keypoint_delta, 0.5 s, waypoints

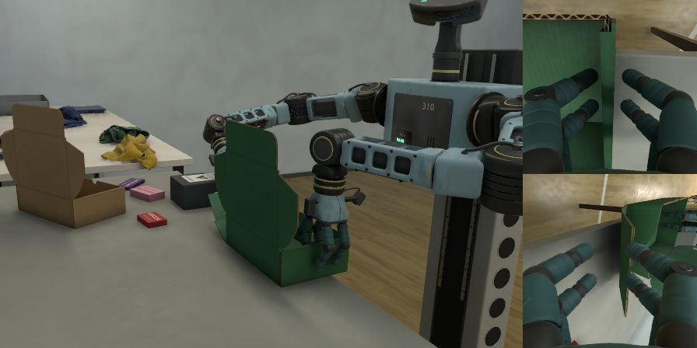R -47 350 1241, 37 62 -69, 30 -79 -54, 31, tips 19 -23 131, 19 24 131, -19 23 131, -19 -23 131. L 128 382 881, -4 100 2, 49 4 -87, 23, tips 19 19 131, 19 -19 131, -19 -20 131, -19 20 131. Base. Camera 1210, 1 24 97, 100 -2 0

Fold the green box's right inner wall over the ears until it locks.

R505508506477513507487520505t500499500i500500500m500500500r500500500 L500505499490499518508500484t500491500i500511500m500509500r500491500
